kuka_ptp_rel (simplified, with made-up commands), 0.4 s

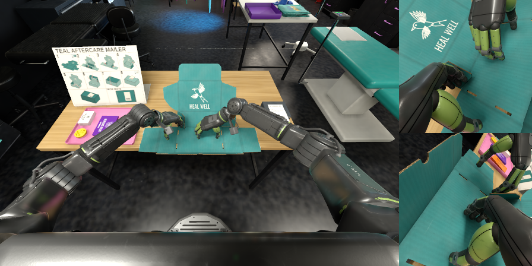R joints 56 23 -71 66 91 -58 -60, 513 -42 817, 1 1 -100, 3 100 1, 75, tips 15 2 124, 21 92 125, 4 92 125, -13 93 122, -28 95 107. L joints 39 35 -51 95 45 -59 9, 520 121 851, 0 0 -100, -81 59 0, 76, tips 16 -1 124, 21 -93 126, 4 -92 125, -13 -93 122, -28 -94 107. Torso joints 471. Base. Head 0 54. Camera 95 1 1430, 58 0 -81, 0 -100 0

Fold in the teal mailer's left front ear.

R: PTP_REL {A1 0.00, A2 0.02, A3 -0.01, A4 0.06, A5 -0.02, A6 0.01, A7 0.05}
R: GRIP(60.3)
R: SET_thumb({thumb_x 0.2, thumb_y -1.0, thumb_z -0.2})
L: PTP_REL {A1 1.24, A2 7.41, A3 1.18, A4 -5.13, A5 20.92, A6 3.33, A7 -26.49}
L: GRIP(75.8)
L: SET_index({index_x -1.1, index_y 0.5, index_z 0.1})
